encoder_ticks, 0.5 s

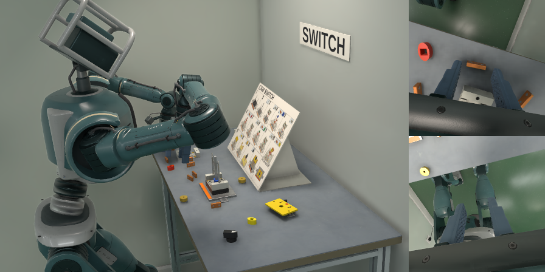R joints 111 41 -89 128 -59 92 -92, 277 -120 1022, -17 -1 -99, 0 -100 1, 33. L joints 102 86 -118 121 89 -84 39, 302 383 843, -17 -1 -99, -8 100 0, 46. Torso joints 347. Base. Camera 29 -1456 1586, 21 91 -35, 97 -25 -7
3314,2515,1032,3505,1382,3099,998,33,3214,3031,709,3425,3058,1089,2487,46,347,0,0,2048

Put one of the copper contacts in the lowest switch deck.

3313,2515,1032,3505,1381,3099,998,33,3179,3017,692,3412,3035,1137,2495,46,347,0,0,2048
